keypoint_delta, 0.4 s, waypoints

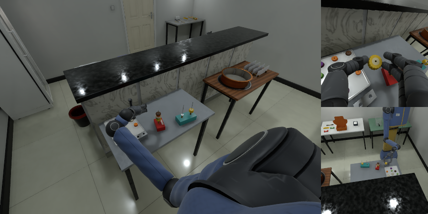R -159 718 778, 12 55 83, 98 -18 -2, 37, tips 0 -27 175, 15 33 178, -15 30 177. Base. Head -38 42. Camera 956, 0 67 74, 100 0 0

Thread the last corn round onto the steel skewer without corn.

R599491532515493502487498502t500502500i500501500m500496499 B500500500
